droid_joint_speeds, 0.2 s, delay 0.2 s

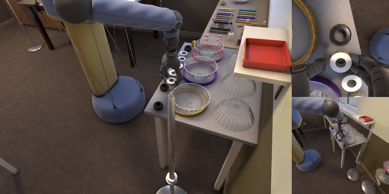R joints 89 38 -114 103 -66 -7 -12, 718 -213 764, 0 0 -100, -97 25 0, 49, tips 0 -36 176, 15 34 178, -15 36 178. Torso joints 723. Base. Camera 1082 -972 1500, -42 56 -71, 85 51 -10

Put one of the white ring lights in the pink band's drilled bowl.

[0.05, 0.02, 0.03, 0.05, -0.05, 0.03, 0.03, 0.78, 0.000, 0.000, 0.000, 0.000, 0.000, 0.000, 0.000, 0.000, 0.000, 0.000, 0.000, 0.000, 0.00]
